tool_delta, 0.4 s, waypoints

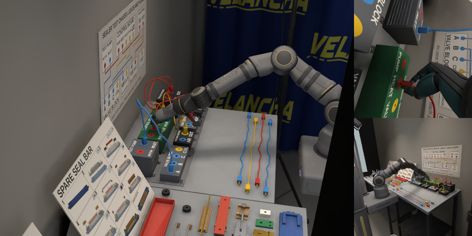R -51 876 1721, -40 69 61, -87 -7 -49, 3, tips 14 28 104, 13 49 105, 6 38 53. Base. Camera 969, 2 44 90, 100 -3 0

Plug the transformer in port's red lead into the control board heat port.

R509496510500500500497t504533483i508467480m500500501 B500500500
